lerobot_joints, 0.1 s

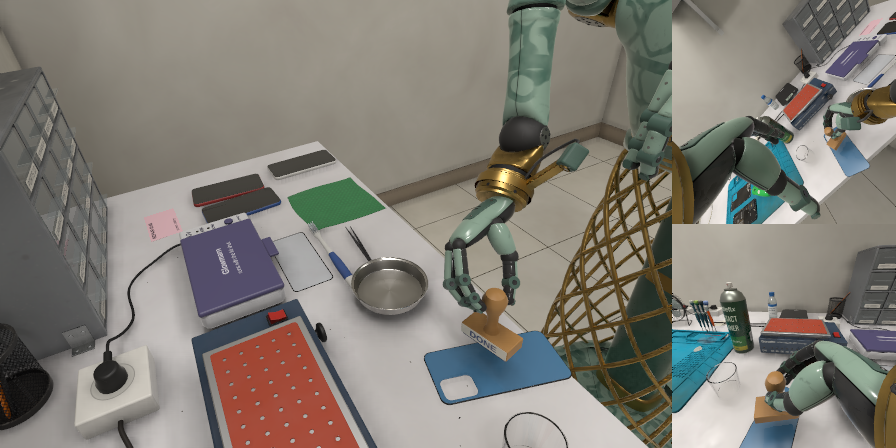R joints 116 -16 23 91 6 31 40, 480 81 106, 15 69 -71, 97 -23 -2, 20, tips 13 23 104, 18 56 105, 4 56 105. L joints 152 47 57 125 96 69 -109, 374 151 287, 0 0 -100, -100 0 0, 81, tips 13 10 103, 18 -89 104, 3 -90 105. Torso joints 641. Camera 746 337 459, -28 -77 -57, -91 41 -9
{"right_j1.pos": 115.7, "right_j2.pos": -16.4, "right_j3.pos": 22.9, "right_j4.pos": 91.3, "right_j5.pos": 6.2, "right_j6.pos": 30.6, "right_j7.pos": 40.0, "right_grip.pos": 25, "right_thumb_x.pos": 13.4, "right_thumb_y.pos": 23.0, "right_thumb_z.pos": 104.2, "right_index_x.pos": 17.9, "right_index_y.pos": 56.2, "right_index_z.pos": 105.5, "right_middle_x.pos": 3.6, "right_middle_y.pos": 55.8, "right_middle_z.pos": 104.9, "left_j1.pos": 152.0, "left_j2.pos": 47.5, "left_j3.pos": 56.9, "left_j4.pos": 124.8, "left_j5.pos": 96.0, "left_j6.pos": 69.2, "left_j7.pos": -108.6, "left_grip.pos": 100, "left_thumb_x.pos": 12.7, "left_thumb_y.pos": 10.3, "left_thumb_z.pos": 103.3, "left_index_x.pos": 17.8, "left_index_y.pos": -89.0, "left_index_z.pos": 104.3, "left_middle_x.pos": 3.5, "left_middle_y.pos": -89.5, "left_middle_z.pos": 105.3, "t1.pos": 640.7}

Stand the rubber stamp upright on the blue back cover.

{"right_j1.pos": 109.7, "right_j2.pos": -15.5, "right_j3.pos": 25.0, "right_j4.pos": 88.9, "right_j5.pos": 6.8, "right_j6.pos": 33.0, "right_j7.pos": 34.8, "right_grip.pos": 7, "right_thumb_x.pos": 14.4, "right_thumb_y.pos": 26.8, "right_thumb_z.pos": 103.3, "right_index_x.pos": 17.7, "right_index_y.pos": 52.7, "right_index_z.pos": 104.6, "right_middle_x.pos": 3.6, "right_middle_y.pos": 55.0, "right_middle_z.pos": 105.0, "left_j1.pos": 151.9, "left_j2.pos": 47.4, "left_j3.pos": 56.9, "left_j4.pos": 124.9, "left_j5.pos": 95.8, "left_j6.pos": 69.1, "left_j7.pos": -108.4, "left_grip.pos": 100, "left_thumb_x.pos": 12.7, "left_thumb_y.pos": 10.3, "left_thumb_z.pos": 103.3, "left_index_x.pos": 17.8, "left_index_y.pos": -89.0, "left_index_z.pos": 104.3, "left_middle_x.pos": 3.5, "left_middle_y.pos": -89.5, "left_middle_z.pos": 105.3, "t1.pos": 641.5}
